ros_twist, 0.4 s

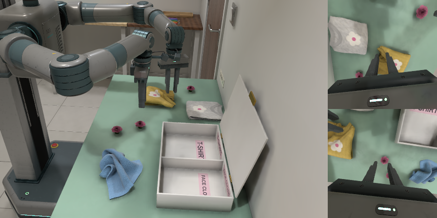R 550 -231 123, 0 0 -100, -1 -100 0, 39. L 666 -58 91, -1 -2 -100, -95 -32 1, 26. Base. Camera 659 -1222 723, -2 84 -54, 100 4 4

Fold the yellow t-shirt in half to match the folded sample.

right_twist: {linear: {x: 0.000, y: 0.000, z: 0.000}, angular: {x: 0.00, y: 0.00, z: 0.00}}
right_gripper: {position: 0.039}
left_twist: {linear: {x: -0.002, y: 0.045, z: -0.005}, angular: {x: -0.02, y: 0.01, z: 0.62}}
left_gripper: {position: 0.029}
cmd_vel: {linear: {x: 0.000, y: 0.000}, angular: {z: 0.000}}
